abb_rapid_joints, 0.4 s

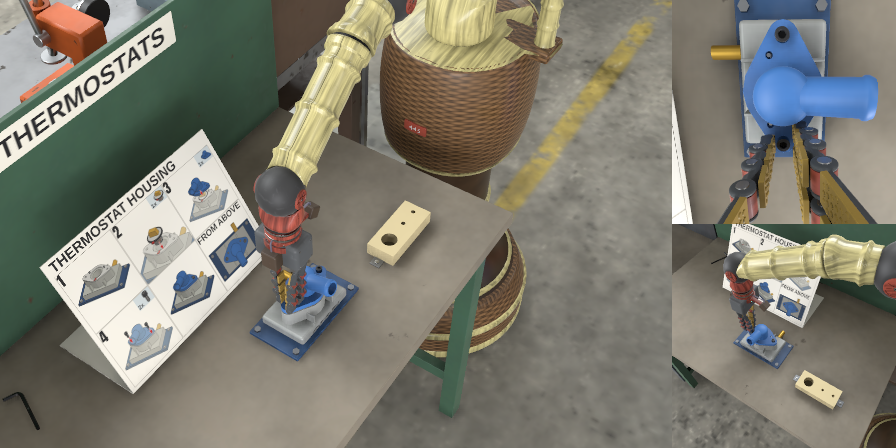R joints -8 58 13 45 0 63 5, 835 116 102, 0 0 -100, -6 100 0, 17. Torso joints 270. Camera 1595 790 1405, -54 -40 -74, -59 81 -1
MoveAbsJ [-8.1,58.5,12.7,45.0,-0.1,63.4,4.9], vmax, fine, tool0;
g_MoveTo 17.0;
Set_torso [269.9];

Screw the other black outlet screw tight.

MoveAbsJ [-8.1,58.0,12.9,45.5,0.0,62.8,1.8], vmax, fine, tool0;
g_MoveTo 0.1;
